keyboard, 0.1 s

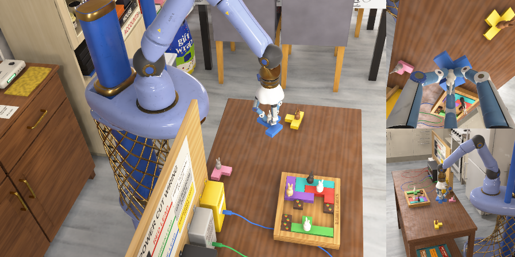R 152 975 1079, 0 100 0, 96 0 -29, 13, tips 0 -13 145, 13 8 145, -13 8 145. Base. Camera 1122, -8 68 73, 99 11 0

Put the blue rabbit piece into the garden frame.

> d2 s12 e6 z12
